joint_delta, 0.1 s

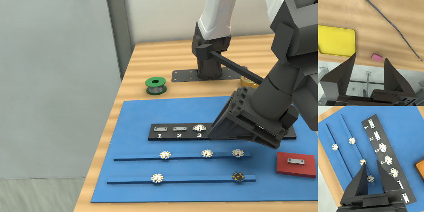R joints 19 30 95 74 114 -51, 370 -301 868, -14 -48 -87, -96 28 0, 29. L joints 1 23 75 80 89 -4, 398 297 948, 3 -1 -100, 8 100 -1, 75. Camera 885 -318 1240, -84 -13 -52, -9 99 -11

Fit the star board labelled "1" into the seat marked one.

R459551433521495510500
